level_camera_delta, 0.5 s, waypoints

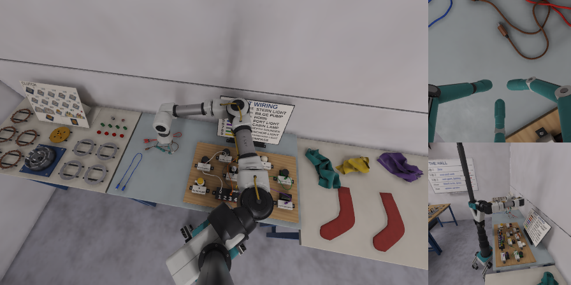R -289 967 451, -15 99 -4, 97 16 20, 24, tips 0 -19 200, 16 10 199, -16 10 199. Base. Camera 1101, 0 89 46, 100 0 0

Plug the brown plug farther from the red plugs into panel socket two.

R460553564499534533499t500501500i499500500m500500500 B500500500
